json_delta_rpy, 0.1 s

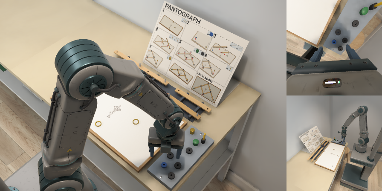R 367 -131 904, 0 0 -100, 57 -82 -1, 77. Camera -96 -452 1853, 49 44 -76, 65 -76 -2

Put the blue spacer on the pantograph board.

{"arm": {"position": {"x": 0.0, "y": 0.3, "z": -6.0}, "rotation": {"roll": -0.4, "pitch": -0.1, "yaw": -0.1}, "grip": 0.33}}
